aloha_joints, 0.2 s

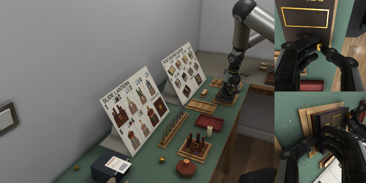R joints 77 61 -101 117 -37 12 53, 440 -106 38, 1 71 -71, 0 71 71, 17, tips 0 -18 145, 23 16 147, 0 16 146, -23 17 147. L joints 123 -1 -134 116 -37 14 -163, 412 8 59, 0 0 -100, -100 4 0, 6, tips 0 9 142, 23 -9 145, 0 -14 146, -23 -10 145. Torso joints 709. Base. Camera 214 1349 785, 47 -75 -47, -86 -51 -5
[2.153, -0.021, -2.345, 2.018, -0.648, 0.243, -2.839, 0.05, 0.000, 0.009, 0.142, 0.023, -0.009, 0.145, 0.000, -0.014, 0.146, -0.023, -0.010, 0.145, 1.341, 1.072, -1.757, 2.037, -0.644, 0.208, 0.919, 0.13, 0.000, -0.018, 0.145, 0.023, 0.016, 0.147, 0.000, 0.016, 0.146, -0.023, 0.017, 0.147, 0.709, 0.000, 0.000, 0.000]

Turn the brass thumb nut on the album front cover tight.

[2.106, 0.008, -2.299, 2.009, -0.726, 0.225, -2.459, 0.19, 0.000, 0.023, 0.145, 0.023, -0.020, 0.147, 0.000, -0.020, 0.146, -0.023, -0.019, 0.147, 1.344, 1.072, -1.756, 2.040, -0.648, 0.206, 0.921, 0.14, 0.000, -0.018, 0.145, 0.023, 0.014, 0.146, 0.000, 0.017, 0.147, -0.023, 0.017, 0.147, 0.709, 0.000, 0.000, 0.000]
